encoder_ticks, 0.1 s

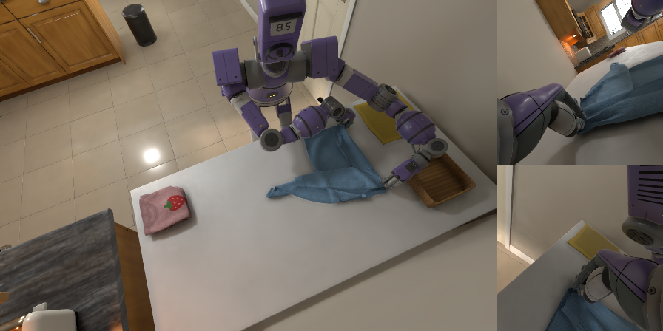R joints 92 -20 -91 96 58 -65 8, 198 311 828, 0 1 -100, -26 96 1, 0, tips 11 48 121, 23 50 124, 3 60 126, -13 51 122. L joints 70 57 -26 52 122 -83 -83, 531 399 828, 11 -41 -91, -47 78 -41, 0, tips 15 -48 121, 22 -55 125, 4 -54 124, -12 -51 122. Torso joints 353. Base. Camera 888 -149 1833, -47 -2 -88, 13 99 -9
3098,1822,1018,3136,2707,1313,2140,0,11,48,121,23,50,124,3,60,126,-13,51,122,2840,2698,1755,2639,3431,1100,1102,0,15,-48,121,22,-55,125,4,-54,124,-12,-51,122,353,0,0,2048

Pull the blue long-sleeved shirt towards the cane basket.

3099,1822,1018,3136,2707,1312,2141,5,15,35,124,22,58,125,4,58,125,-12,59,122,2841,2698,1754,2639,3431,1100,1103,5,16,-35,124,21,-59,125,4,-58,125,-12,-59,122,353,0,0,2048
